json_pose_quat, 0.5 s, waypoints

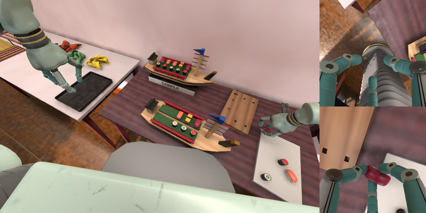R 454 -525 76, 21 2 -98, -60 -78 -15, 25, tips 0 -20 146, 19 10 147, -18 10 147. L 371 383 359, 0 0 -100, 92 -40 0, 46, tips 0 31 146, 27 -16 147, -27 -16 147. Base. Camera 97 9 662, 58 8 -81, 14 -99 0
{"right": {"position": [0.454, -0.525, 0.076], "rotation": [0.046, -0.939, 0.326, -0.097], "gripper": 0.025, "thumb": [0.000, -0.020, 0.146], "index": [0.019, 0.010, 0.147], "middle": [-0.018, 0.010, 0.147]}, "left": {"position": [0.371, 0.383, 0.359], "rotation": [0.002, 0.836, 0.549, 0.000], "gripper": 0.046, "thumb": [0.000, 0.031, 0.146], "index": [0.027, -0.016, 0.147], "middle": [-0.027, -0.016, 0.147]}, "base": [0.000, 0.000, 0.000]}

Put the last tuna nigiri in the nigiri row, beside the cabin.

{"right": {"position": [0.470, -0.329, 0.118], "rotation": [0.077, -0.994, 0.018, -0.077], "gripper": 0.010, "thumb": [0.000, -0.017, 0.145], "index": [0.014, 0.007, 0.145], "middle": [-0.012, 0.007, 0.144]}, "left": {"position": [0.372, 0.384, 0.359], "rotation": [0.002, 0.835, 0.550, -0.001], "thumb": [0.000, 0.031, 0.147]}}
